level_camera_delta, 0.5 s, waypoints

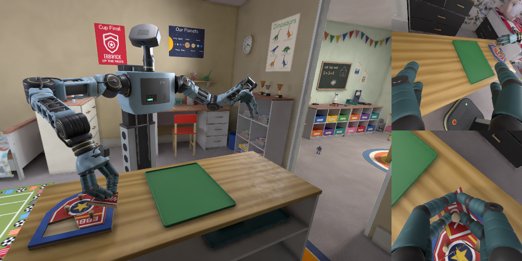R -253 348 471, 45 87 -21, -42 0 -91, 0, tips 19 -6 130, 19 7 130, -19 11 131, -19 -14 131. L 264 169 977, -26 53 -81, -90 -44 0, 112, tips 19 66 131, 19 -66 131, -19 -66 131, -19 66 131. Base. Camera 1241, 1 30 96, 100 -3 0

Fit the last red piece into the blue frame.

R401526468499454499500t500503499i500497498m500493497r500507497 L500500500 B500500500
